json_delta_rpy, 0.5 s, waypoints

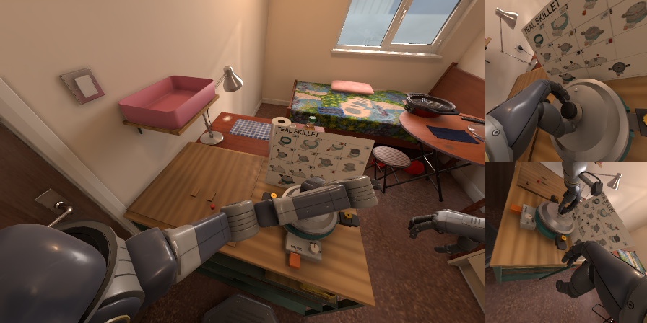R 432 -426 192, 0 0 -100, 53 85 1, 39, tips 15 20 124, 24 74 126, 6 74 125, -10 40 66, -21 38 60. L 520 -129 142, 0 0 -100, -86 -52 0, 45, tips 15 -17 124, 24 -77 125, 7 -77 125, -10 -40 66, -21 -39 59. Base. Camera 112 21 674, 69 21 -69, 30 -96 0

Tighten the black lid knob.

{"right": {"position": {"x": 0.0, "y": -0.2, "z": -0.1}, "thumb": {"thumb_x": 0.1, "thumb_y": -0.2, "thumb_z": 0.0}, "index": {"index_x": 0.0, "index_y": 0.1, "index_z": 0.0}, "middle": {"middle_x": 0.0, "middle_y": 0.1, "middle_z": 0.0}, "ring": {"ring_x": 0.0, "ring_y": -0.1, "ring_z": 0.0}, "little": {"little_x": 0.0, "little_y": 0.5, "little_z": -0.6}}, "left": {"position": {"x": 1.4, "y": 0.8, "z": -0.5}, "rotation": {"roll": 0.0, "pitch": 0.6, "yaw": 0.4}, "grip": 0.34, "thumb": {"thumb_x": 0.0, "thumb_y": -6.2, "thumb_z": 0.0}, "index": {"index_x": 0.0, "index_y": 8.6, "index_z": 0.0}, "middle": {"middle_x": -0.7, "middle_y": 6.9, "middle_z": 0.0}, "ring": {"ring_x": -0.1, "ring_y": -0.3, "ring_z": -0.6}, "little": {"little_x": 0.2, "little_y": 0.0, "little_z": 0.0}}}
